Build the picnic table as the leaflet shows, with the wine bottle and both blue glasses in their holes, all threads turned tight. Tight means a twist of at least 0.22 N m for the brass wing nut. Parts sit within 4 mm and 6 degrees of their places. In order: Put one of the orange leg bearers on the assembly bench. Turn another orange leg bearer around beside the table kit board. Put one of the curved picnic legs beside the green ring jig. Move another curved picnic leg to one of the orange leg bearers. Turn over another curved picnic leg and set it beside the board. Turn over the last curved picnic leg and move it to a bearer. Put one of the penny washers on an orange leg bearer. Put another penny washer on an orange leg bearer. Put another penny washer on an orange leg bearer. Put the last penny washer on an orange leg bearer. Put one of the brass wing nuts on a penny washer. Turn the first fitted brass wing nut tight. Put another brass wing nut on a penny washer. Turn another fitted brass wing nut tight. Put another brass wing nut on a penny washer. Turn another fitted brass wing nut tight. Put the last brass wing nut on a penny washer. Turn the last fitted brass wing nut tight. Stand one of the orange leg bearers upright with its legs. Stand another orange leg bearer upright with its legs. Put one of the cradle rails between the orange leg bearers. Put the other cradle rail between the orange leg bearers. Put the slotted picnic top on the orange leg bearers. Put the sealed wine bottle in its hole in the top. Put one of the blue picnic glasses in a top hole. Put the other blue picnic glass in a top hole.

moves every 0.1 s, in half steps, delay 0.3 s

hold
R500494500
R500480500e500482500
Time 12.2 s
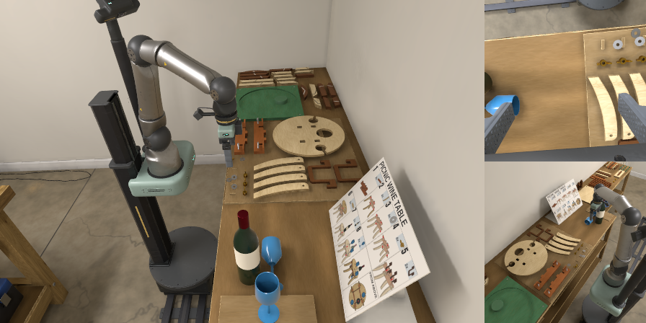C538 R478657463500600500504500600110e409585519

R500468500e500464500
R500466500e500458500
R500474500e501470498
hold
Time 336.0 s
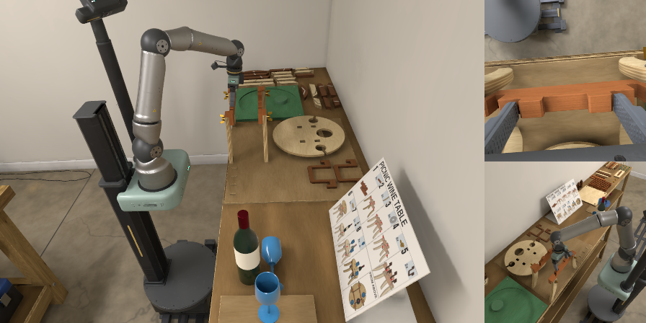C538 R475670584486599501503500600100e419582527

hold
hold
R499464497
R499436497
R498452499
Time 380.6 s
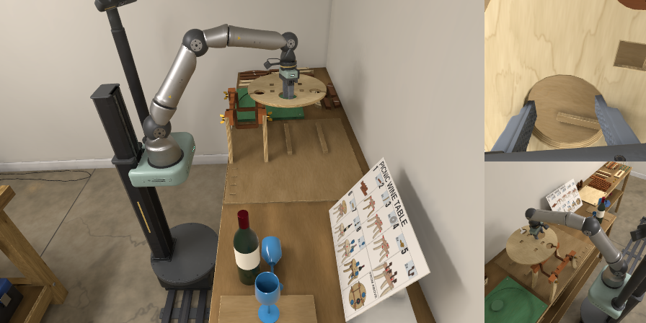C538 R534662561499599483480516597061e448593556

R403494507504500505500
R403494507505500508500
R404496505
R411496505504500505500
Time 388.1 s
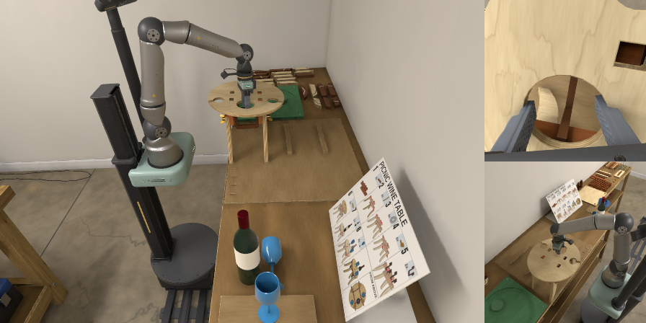C538 R490670563496599487479512597062e413577545

R499500502
R500500500504500498500
R502500501503500495500
R502502501502498494500
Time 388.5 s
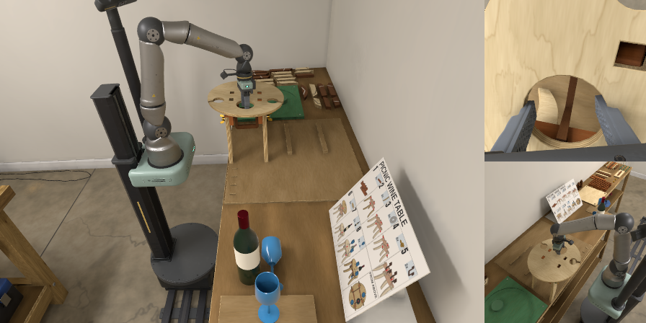C538 R490670563496599487479512597062e413577545

R502502501502498494500
R500504500503500495500
R499504502502500497500
R499502502
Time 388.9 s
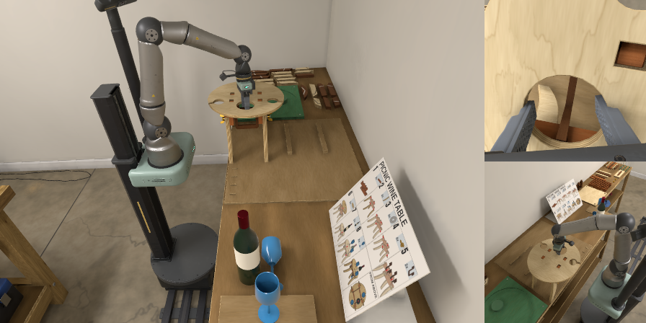C538 R490671563500599487480513597062e412577544

hold
hold
hold
hold
R500500500502498501490
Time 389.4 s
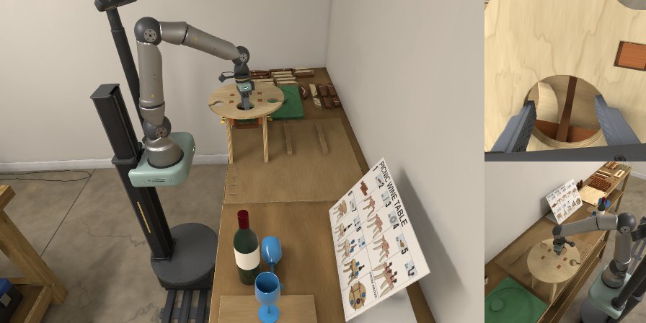C538 R490672563503599487480513597062e411577544

R500500500502498501490
R500500500502500501490
hold
hold
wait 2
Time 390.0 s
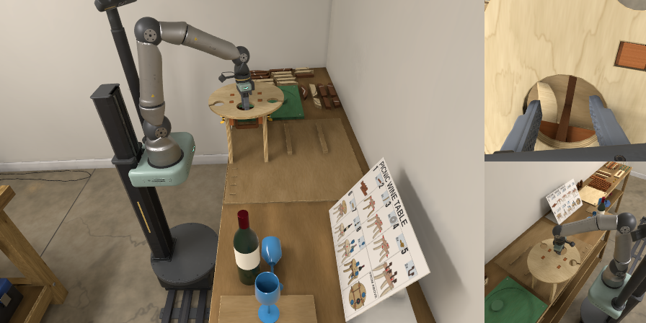C538 R490672563503599488480512597042e411577544

hold
R500456500
R500420500
R497440501
hold
R500500500
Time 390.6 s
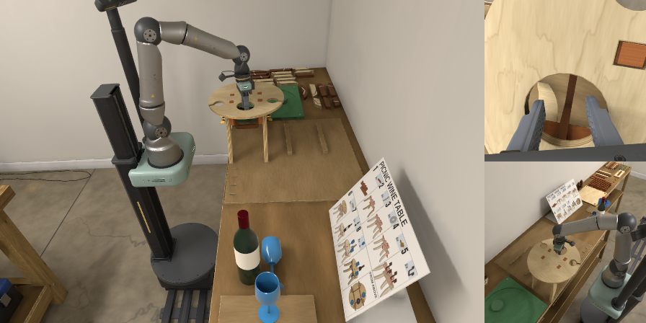C538 R491669563502599488480512597042e409577543

hold
hold
hold
R500496500
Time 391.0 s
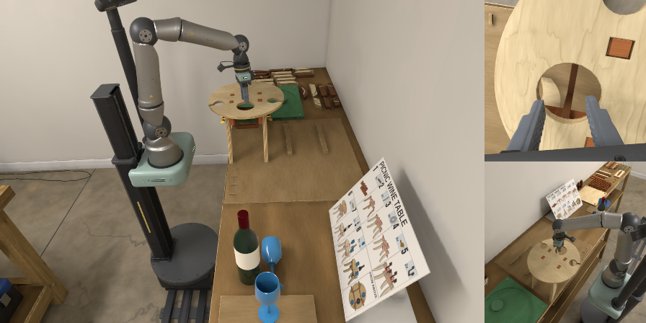C538 R490661563503599488480512597042e407576541

R500482500e499482502
R500466500e500464500
R500460500e500456500
R501466498e500462500
R501478503e500476500
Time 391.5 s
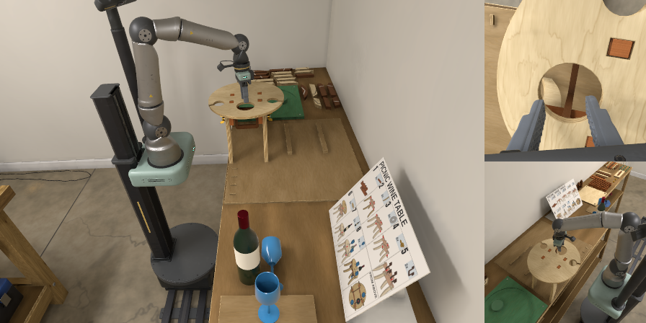C538 R490659563502599488480512597042e407575542

hold
hold
hold
hold
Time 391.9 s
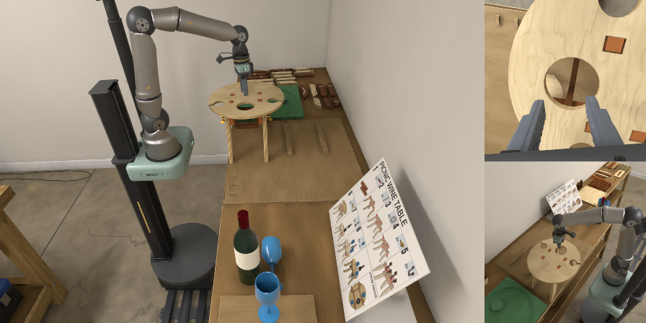C538 R490652563503599488480512597042e407567542

B500499500
B500493500
B500481500
B500467500
B500455500
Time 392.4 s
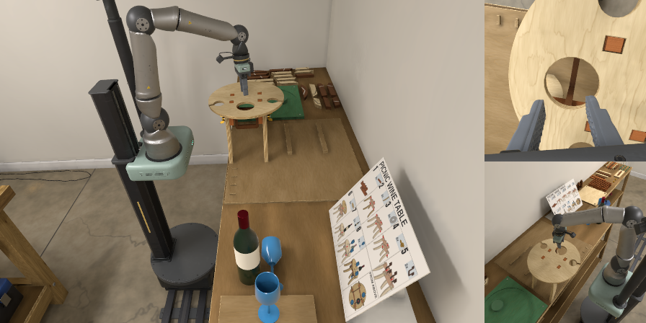C538 R490652563503599488480512597042e407567541

R499500497 B500446500
B500441500
B500440500
B500444500
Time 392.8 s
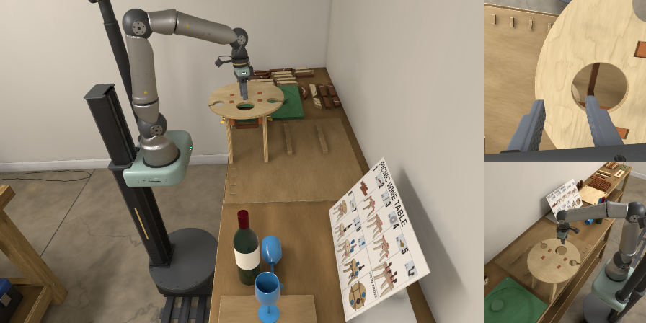C538 R490652550503599488480512597042e406567528

B501451500
B501460500
B499472500
B500486500
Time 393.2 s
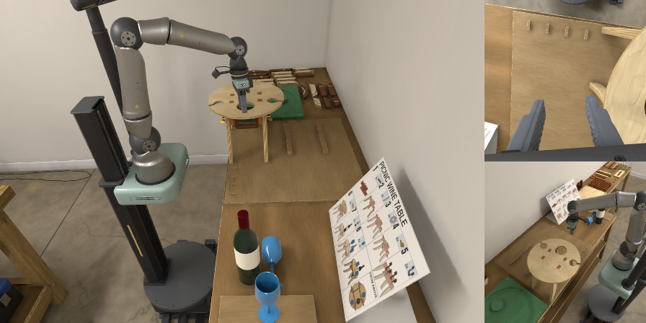C538 R489652524503599488480512597042e405567502

hold
hold
hold
hold
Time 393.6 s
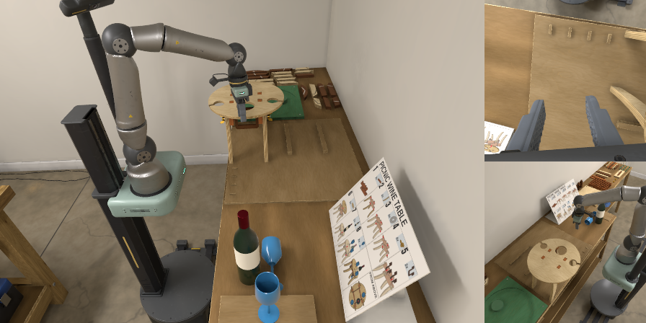C538 R488651510503599488480512597042e405567489

hold
hold
R500500460503536495520
R500500419505572489500
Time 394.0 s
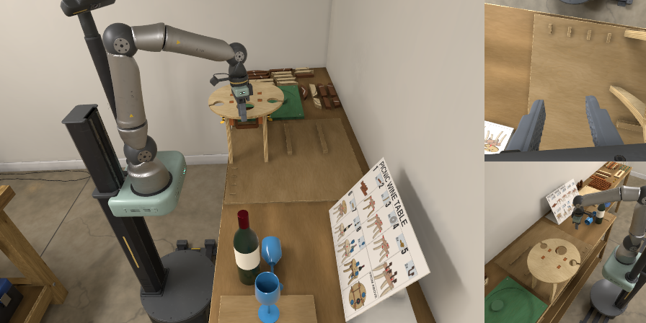C538 R488652511503599488480512597042e405567490

R496500402506584487500
R497500408505584489500
R499500409505584489500
R498500406506584487500
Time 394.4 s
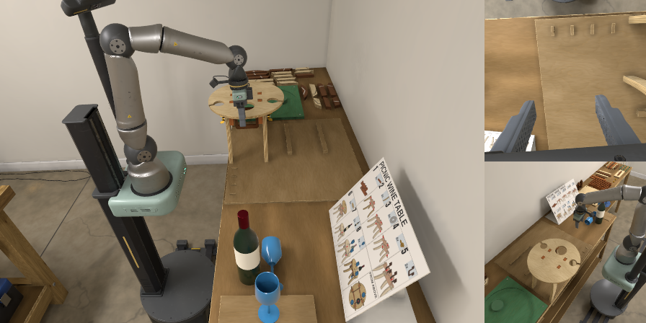C538 R488652505503599489499511599062e403567487

R497500405506584487500
R498498406505584489500
R498500406506584490500
R498500406508584488500
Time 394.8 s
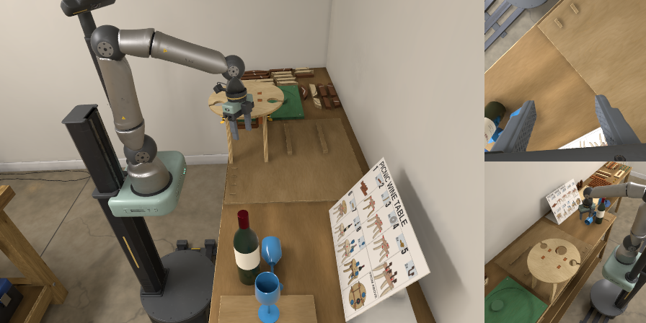C538 R488652484506599491560504580062e398566483

R498500406509584489500
R498500406509584489500
R500500407509584489500
R497500408511584490500
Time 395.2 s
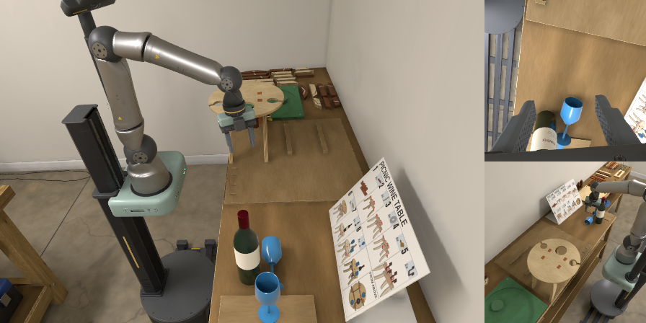C538 R488652463508599491596494527062e398566482

R498500406510584492500
R498502406510584492500
R497504408513584491500
R497506408513582491500
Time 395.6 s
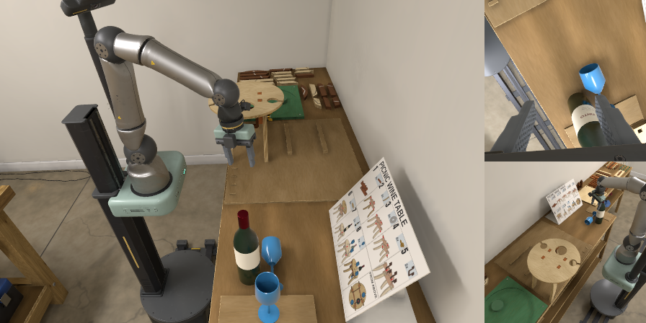C538 R488652442511599493592487462062e403567481

R500508407513582491500
R500506407513584491500
R498506406513584491500e566522478
R499506413512576493500
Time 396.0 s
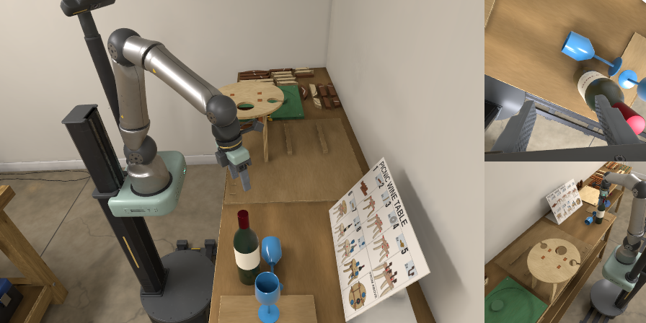C538 R487653419513599495542490410062e414568478

R500504448508546495500
R499502483501516498500
hold
hold
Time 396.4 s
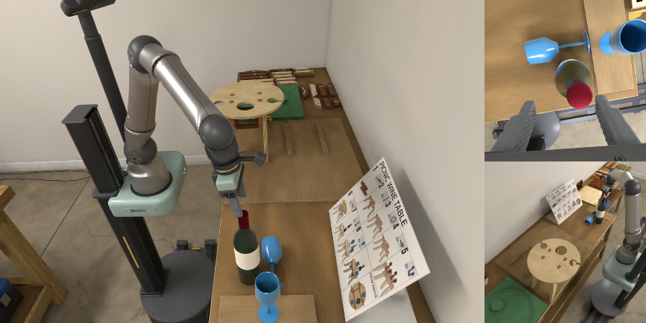C538 R487654399516599496480499402062e428573473

hold
hold
R499500502
hold
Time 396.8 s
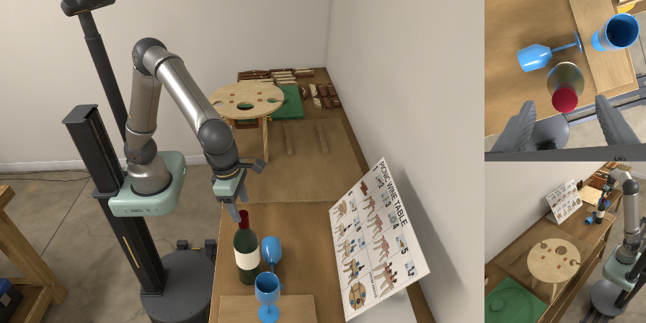C538 R487654396516599495473500404062e429574472

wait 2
R504532500
R507562500501500498500
R509564497
R507548497
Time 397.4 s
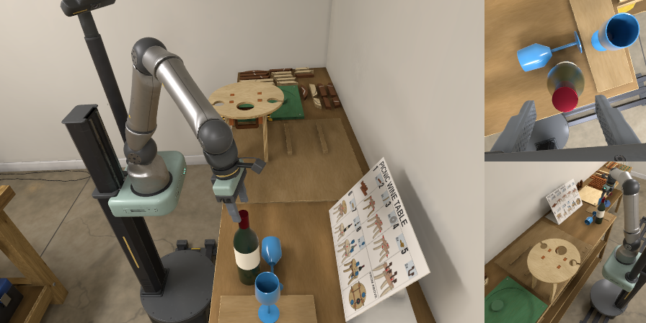C538 R487654397516599495473500404062e429574473

R506534499
R506522499
R501512498
R500504500
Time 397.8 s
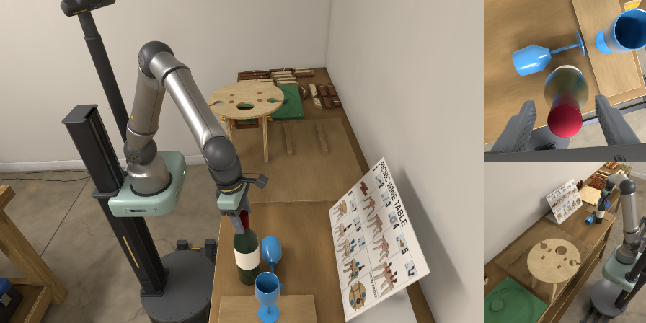C538 R488666396517598496473500404062e434576471

hold
hold
hold
R500498500500500500460
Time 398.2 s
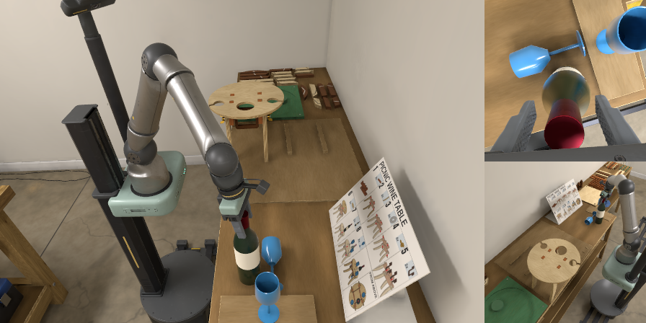C538 R489670396517598496473500404062e436577470

R500498500500500500460
R500500500500500500460
R500500500500500500471
hold
hold
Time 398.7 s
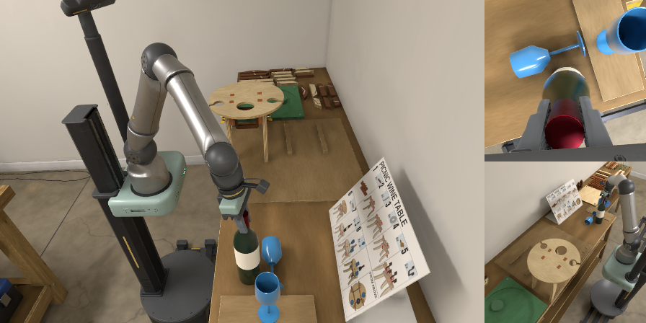C538 R489670396517598496473500404029e436577470

R500490500
R500478500
R500460500
R500444500
R498426499
R498416503498498499500
R497424524498494499500
